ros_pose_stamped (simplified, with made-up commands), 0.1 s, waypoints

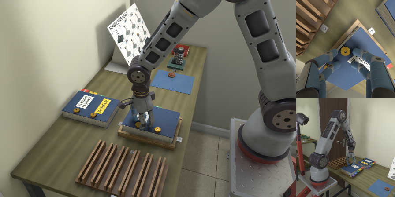R 711 10 82, -5 -5 -100, 67 -74 0, 36, tips 18 -27 146, 18 26 146, -18 21 145, -18 -21 145. Base. Camera 548 630 747, 18 -74 -65, -96 -27 5
pose: {position: {x: 0.7113, y: 0.0105, z: 0.0821}, orientation: {x: 0.932, y: 0.361, z: -0.033, w: 0.014}}
gripper: {position: 0.0365}
thumb: {thumb_x: 0.0184, thumb_y: -0.0267, thumb_z: 0.1461}
index: {index_x: 0.0184, index_y: 0.0258, index_z: 0.1462}
middle: {middle_x: -0.0184, middle_y: 0.0209, middle_z: 0.1452}
ring: {ring_x: -0.0184, ring_y: -0.0212, ring_z: 0.1453}
base: {forward: 0.0000, left: 0.0000, turn_left: 0.000}

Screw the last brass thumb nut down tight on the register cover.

pose: {position: {x: 0.7185, y: 0.0061, z: 0.0811}, orientation: {x: 0.822, y: 0.568, z: -0.029, w: 0.026}}
gripper: {position: 0.0359}
thumb: {thumb_x: 0.0186, thumb_y: -0.0261, thumb_z: 0.1460}
index: {index_x: 0.0184, index_y: 0.0261, index_z: 0.1461}
middle: {middle_x: -0.0184, middle_y: 0.0251, middle_z: 0.1459}
ring: {ring_x: -0.0184, ring_y: -0.0251, ring_z: 0.1463}
base: {forward: 0.0000, left: -0.0007, turn_left: 0.000}
